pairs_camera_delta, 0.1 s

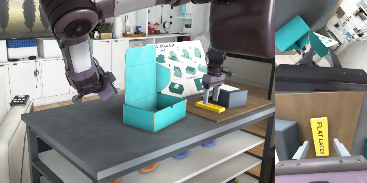R 330 38 1421, -7 95 31, -73 17 -66, 69. L -86 -23 1123, 34 4 94, -54 -81 23, 40. Base. Camera 462, 2 -96 -27

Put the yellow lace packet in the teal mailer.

R: position x=-1 y=+19 z=+6 rotation rx=+0.2 ry=+0.0 rz=+0.1 | L: position x=+0 y=+0 z=+0 | base forward=+0 left=+0 turn_left=+0.0
